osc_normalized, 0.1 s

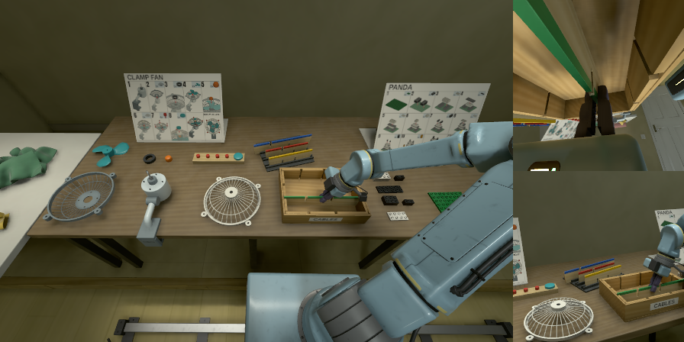R 418 -41 59, -1 41 -91, -100 -1 0, 4. Camera 17 186 674, 65 1 -76, 2 -100 0

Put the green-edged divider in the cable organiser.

[0.000, 0.000, -0.015, 0.000, 0.000, 0.000, 1.00]
